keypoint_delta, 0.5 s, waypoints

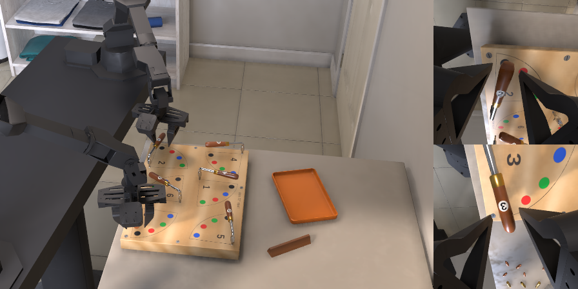R -160 1001 988, 2 100 2, 99 -2 12, 40. L -122 1007 1315, 1 100 0, 95 -1 -30, 40. Camera 1034, 2 61 79, 100 -3 0

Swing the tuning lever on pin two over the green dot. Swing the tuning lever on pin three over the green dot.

R501502500530498504468500497 L499503501469501509530500491
